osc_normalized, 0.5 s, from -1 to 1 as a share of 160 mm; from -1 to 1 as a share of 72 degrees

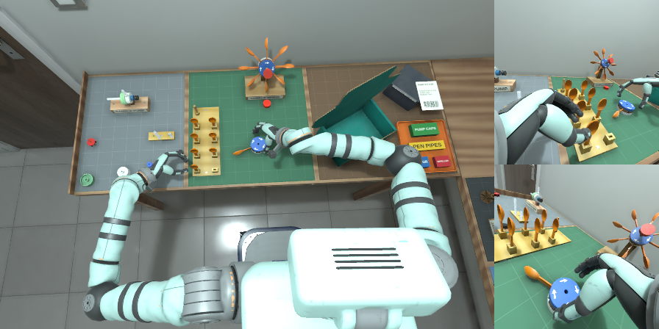R 499 86 51, -13 36 -92, 94 35 0, 66, tips 13 0 105, 17 79 105, 3 79 105. L 414 340 90, -1 -82 -57, -100 0 2, 21, tips 13 -22 104, 18 -56 105, 3 -56 105. Base. Camera 161 147 967, 27 -1 -96, -5 -100 0

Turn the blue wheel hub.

[-0.003, -0.002, -0.125, 0.006, 0.007, 0.008, -0.37, 0.002, 0.034, 0.000, 0.000, -0.043, 0.000, 0.000, -0.047, 0.000, -0.001, -0.149, -0.107, 0.005, -0.006, 0.000, 0.74, -0.001, -0.037, -0.002, -0.001, 0.049, 0.003, 0.000, 0.046, 0.000, 0.000, 0.000, 0.000]
